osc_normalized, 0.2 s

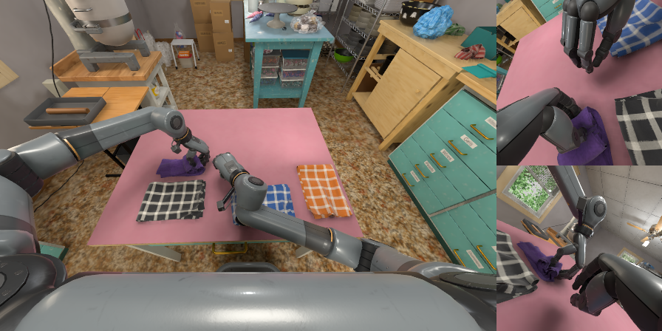R 476 104 181, 44 27 -85, 72 46 52, 6, tips 17 35 123, 25 59 125, 6 58 125, -14 59 121. L 528 213 143, -18 32 -93, -42 83 37, 11, tips 18 -37 121, 25 -63 123, 6 -66 123, -14 -63 121. Base. Head 0 54. Camera 123 0 695, 58 0 -81, 0 -100 0

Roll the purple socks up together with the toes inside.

[0.000, 0.000, 0.000, 0.000, 0.000, 0.000, 0.86, 0.000, 0.000, 0.000, 0.000, 0.000, 0.000, 0.000, 0.000, 0.000, 0.000, 0.000, 0.000, -0.006, 0.014, 0.004, 0.056, 0.025, 0.001, 0.69, -0.001, 0.028, 0.007, 0.000, -0.007, 0.007, 0.000, 0.006, 0.004, 0.002, -0.010, 0.000, 0.000, 0.000, 0.000, 0.000, 0.000]
